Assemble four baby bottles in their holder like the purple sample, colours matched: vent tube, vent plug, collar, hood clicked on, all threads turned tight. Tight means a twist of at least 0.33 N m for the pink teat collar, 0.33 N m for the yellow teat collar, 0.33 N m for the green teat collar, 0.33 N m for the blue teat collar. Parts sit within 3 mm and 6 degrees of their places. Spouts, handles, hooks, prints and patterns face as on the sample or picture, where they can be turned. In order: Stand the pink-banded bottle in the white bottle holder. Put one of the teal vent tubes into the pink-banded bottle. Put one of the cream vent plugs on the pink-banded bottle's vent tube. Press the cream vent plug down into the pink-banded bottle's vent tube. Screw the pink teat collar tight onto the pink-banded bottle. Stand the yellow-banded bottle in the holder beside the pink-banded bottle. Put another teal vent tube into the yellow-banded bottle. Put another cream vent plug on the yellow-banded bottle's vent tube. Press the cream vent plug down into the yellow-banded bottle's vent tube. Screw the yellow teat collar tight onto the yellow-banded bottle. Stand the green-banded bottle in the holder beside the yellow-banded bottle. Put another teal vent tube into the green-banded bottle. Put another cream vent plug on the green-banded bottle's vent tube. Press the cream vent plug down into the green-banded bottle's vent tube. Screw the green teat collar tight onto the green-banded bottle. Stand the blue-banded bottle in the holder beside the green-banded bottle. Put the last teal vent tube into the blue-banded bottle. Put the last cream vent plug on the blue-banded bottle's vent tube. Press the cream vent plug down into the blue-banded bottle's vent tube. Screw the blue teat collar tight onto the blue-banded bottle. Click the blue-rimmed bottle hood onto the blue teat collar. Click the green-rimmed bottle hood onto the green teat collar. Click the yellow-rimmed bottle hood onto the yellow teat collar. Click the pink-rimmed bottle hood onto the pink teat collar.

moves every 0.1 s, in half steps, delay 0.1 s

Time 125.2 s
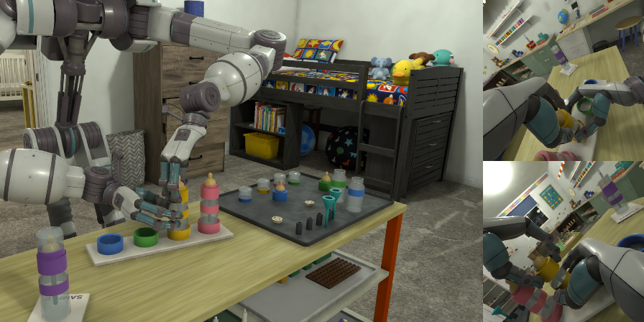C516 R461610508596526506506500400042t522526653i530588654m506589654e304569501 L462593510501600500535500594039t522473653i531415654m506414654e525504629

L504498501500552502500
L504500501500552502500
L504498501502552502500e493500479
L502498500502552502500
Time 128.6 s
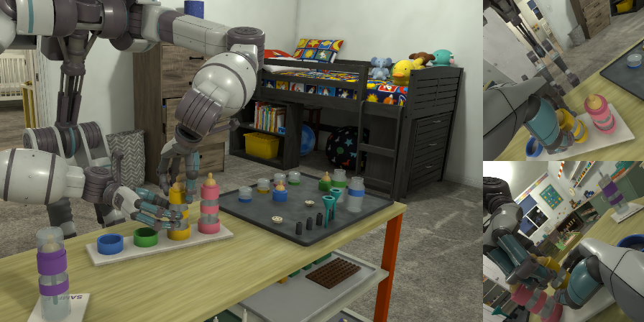C516 R461610508596526506506500400042t522526653i530589654m506589654e304568501 L465593510501600500568499427056t522480653i530404655m506403654e506507588

L496498501498404502500t500499500e551508590
L496500501498402502500
L496500501498402502500e545496593
L496500501498404502500
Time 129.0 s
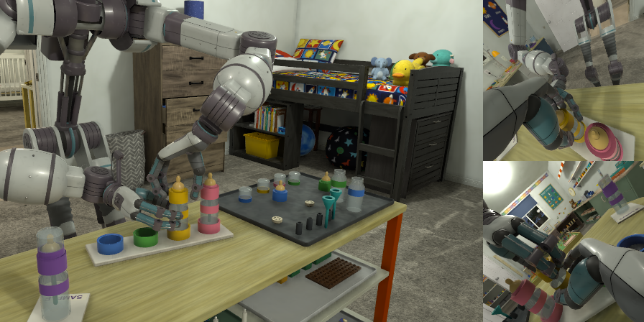C516 R461610508596526506506500400042t522526653i530589654m506589654e304568501 L464593510501600501599499488054t522480653i530405655m506405654e515509606

L496498499498406502500e537474580
L496500499495416503500
L496498499496428501500e522458544
L496498497498436502500e514432518
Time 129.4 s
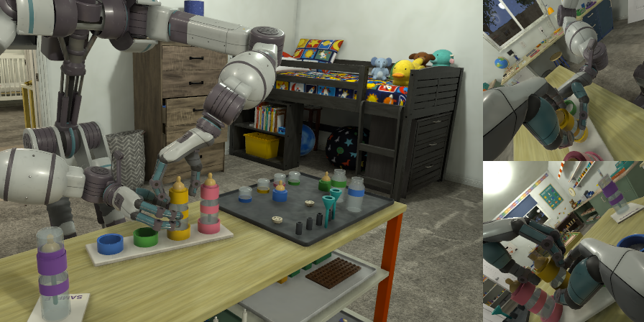C516 R461610508596526506506500400042t522526653i530589654m506589654e304569501 L463593510501600501585499553054t522479653i530405655m506405654e523504621

L498498498498444500500
L498498500498450500500e505458507
L496502501498454500500e507514523
L496500501498454500500e505562537
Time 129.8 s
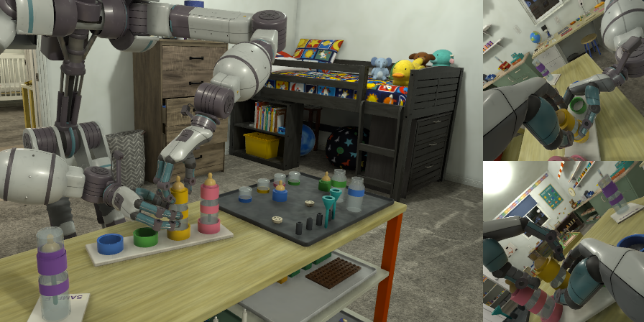C516 R461610508596526506506500400042t522526653i530589654m506589654e304568501 L463593510500600501555499584054t522479653i530405655m506405654e524492623

L498502500500448500500e500588542
L501500496498438500500
L501500496498432498500
L499500496498424498500
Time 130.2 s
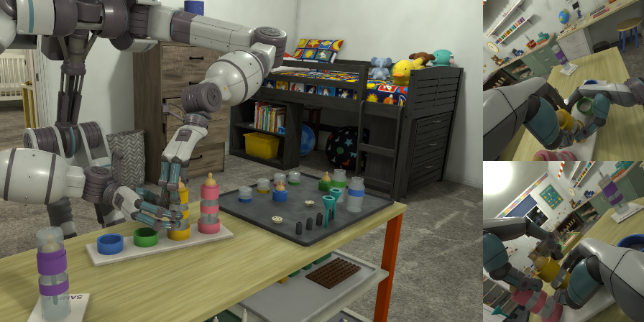C516 R461610508596526506506500400042t522526653i530589654m506589654e304568501 L463593509499600501513499599054t522479653i530405655m506405654e524511631

L501500494500414498500e477566476
L501502496501406496500
L501498494501406496500e463556438
L499500496501418496500
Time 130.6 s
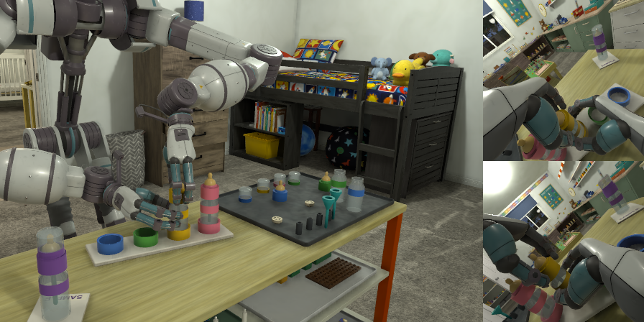C516 R461610508596526506506500400042t522526653i530589654m506589654e304568501 L463593509498600500459499591054t522479653i530405655m506405654e520521627

L501498496501436496500e468534443
L498502502503462496500
L500500500
hold
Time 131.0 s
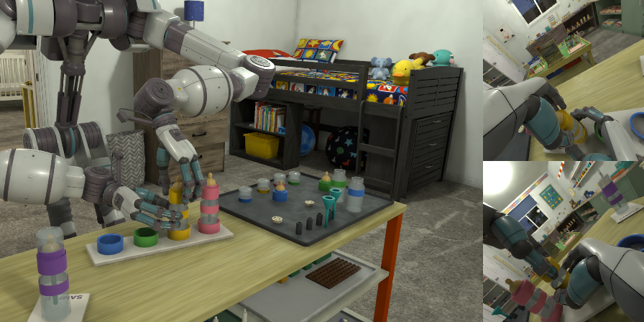C516 R461610508596526506506500400042t522526653i530589654m506589654e304569501 L463593508499600499422499562054t522479653i530405655m506405654e514529617

L500502500500500498500
hold
hold
L500500500500504500500i500502500m500501500
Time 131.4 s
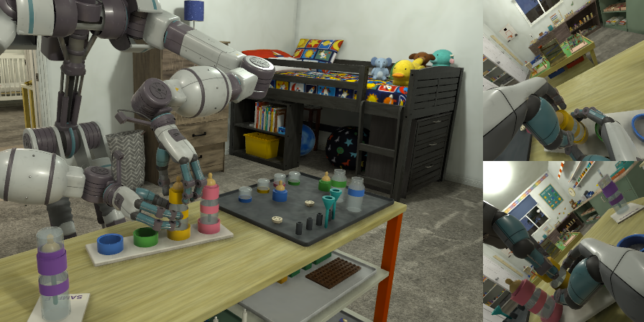C516 R461610508596526506506500400042t522526653i530589654m506589654e304569501 L463593508500600500421500561054t522479653i530405655m506405654e514529616

L500500500500506500500t500496500i500505500m500505500
L500500502500508500500i500505500
L500500502500510500500t499496500i500506500m500505500
L500500500500512500500t499496500i500506500m500505500
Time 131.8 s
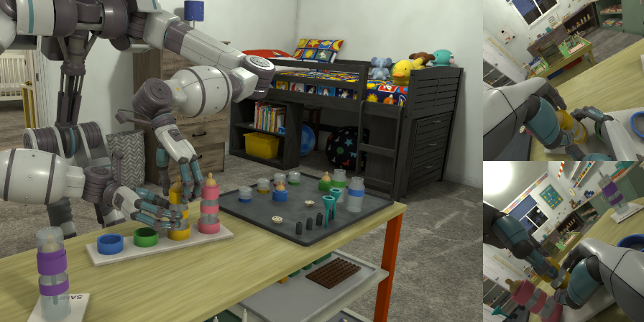C516 R461610508596526506506500400042t522526653i530589654m506589654e304569501 L463593508500600500424500564048t522477653i530409655m506408654e514529617

L500498500500514500500i500506500m500505500
L500500500500526500500t500501500i500506500m500501500e515480520
L500500502500544502500t500494499i500505499m500501499
L499500504502568502500t501479496i500512497m501505498
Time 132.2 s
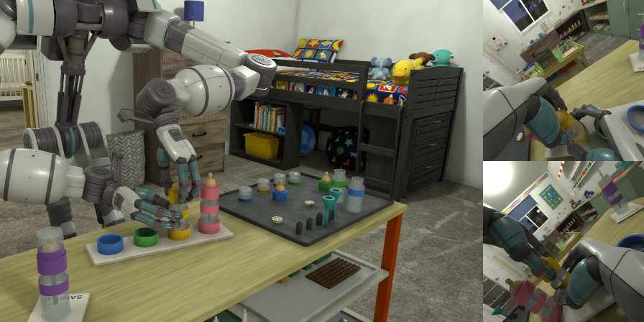C516 R461609508596526506506500400042t522526653i530589654m506589654e304569501 L463593508501600500436501576043t522476653i530415655m505412654e517525621

L499502506500584502500t502466491i500519494m501510497e534448556
L501500504500590502500t502465490i499522493m501511497
L501500504500590502500t503464489i499524492m500514496
L502500502499580504500e520430513
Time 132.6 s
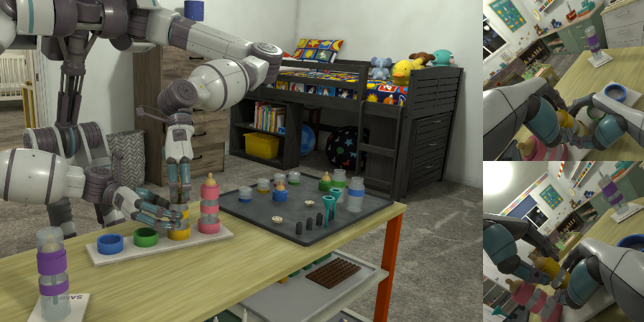C516 R461610508596526506506500400042t522526653i530589654m506589654e304569501 L462593509501600501482499598038t522472653i531416655m506412654e522516629

L502498502499570504500
L502498502499564504500e507424479
L504500501500558502500e502430470
L504498501500554502500
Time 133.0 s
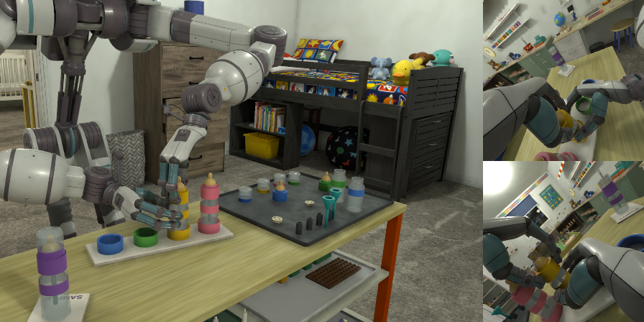C516 R461610508596526506506500400042t522526653i530589654m506589654e304569501 L462593510501600500535500594038t522472653i530416655m505413654e525502628

L504500501502550502500
L504498499502550502500e492508483
L502500500500556502500
L502500500500562502500
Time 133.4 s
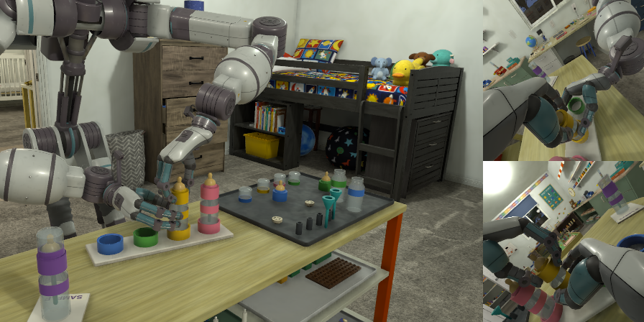C516 R461610508596526506506500400042t522526653i530589654m506589654e304569501 L463593510500600500567500574037t523472653i530416655m505413654e524497624

L502504502502564500500e484544469
L504500499502566500500
L502500498502568500500t501465489e477522448
L502500498502566500500
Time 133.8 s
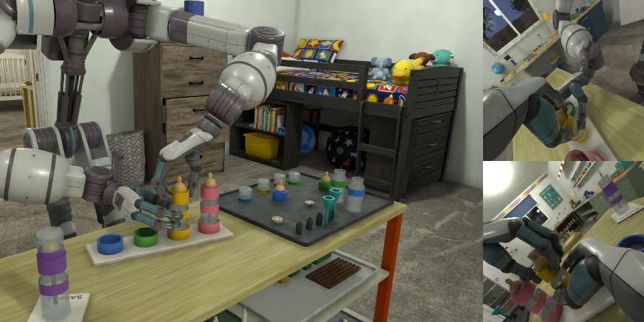C516 R461610508596526506506500400042t522526653i530589654m506589654e304569501 L463593511500600500595500530037t523472653i530416655m505413654e520507616

L502500498500564500500e474508442
L502500498502562500500
L502500498502562500500
L502500498502562500500e467496437
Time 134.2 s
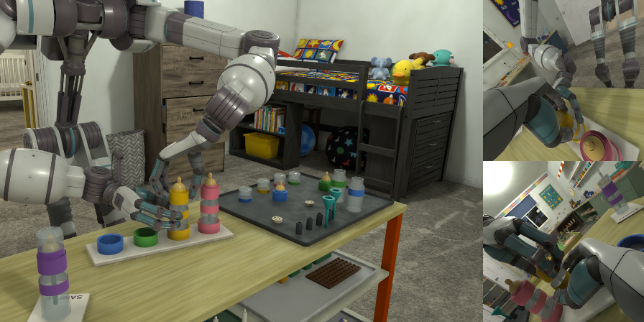C516 R461610508596526506506500400042t522526653i530589654m506589654e304569501 L464593511500600499599500485037t523472653i530416655m505413654e515509604

Rt500536489 L503500496500562498500
L501498496500562498500
L500500498502564498500e466492442
L502500498502564498500
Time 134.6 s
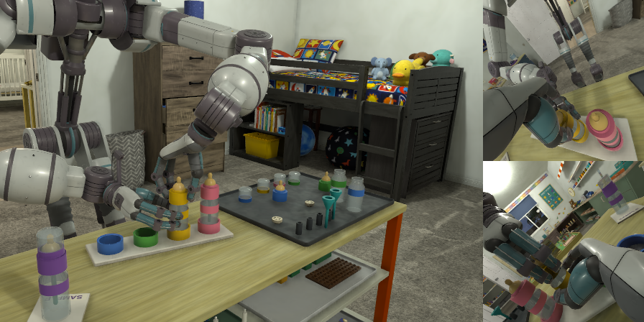C516 R461610507596526506506500400042t522526653i529589654m506589654e304569501 L465593510499600499582500443037t523472653i530416655m505413654e508508593

L503500496502562498500e465486446
L501498496502562498500t498465489
L501498496500562498500
L500500498500550498500e478486469
